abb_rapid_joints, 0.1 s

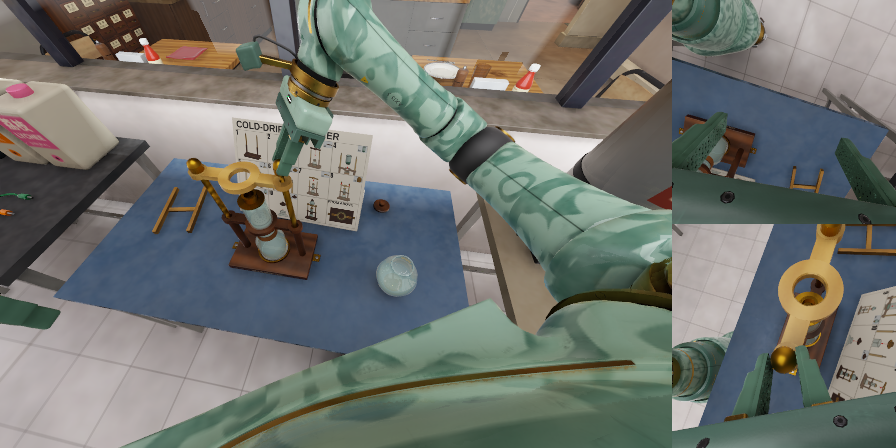R joints 74 24 -48 103 127 -120 20, 465 -35 369, -2 50 -87, 100 3 -1, 25. L joints 106 80 -78 136 152 -129 -99, 318 323 373, 1 0 -100, 39 92 1, 110. Torso joints 331. Base. Camera 136 -23 636, 53 -18 -83, -33 -95 0
T_ROB_R: MoveAbsJ [73.8,23.6,-47.5,102.7,126.8,-120.1,19.7], vmax, fine, tool0;
T_ROB_R: g_MoveTo 24.9;
T_ROB_L: MoveAbsJ [105.7,80.3,-77.8,136.4,151.9,-129.0,-98.6], vmax, fine, tool0;
T_ROB_L: g_MoveTo 109.9;
Set_torso [331.4];
Set_base [0.0,0.0,0.0];

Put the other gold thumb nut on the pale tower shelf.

T_ROB_R: MoveAbsJ [72.5,23.6,-46.9,102.9,126.1,-119.7,18.4], vmax, fine, tool0;
T_ROB_R: g_MoveTo 0.0;
T_ROB_L: g_MoveTo 110.0;
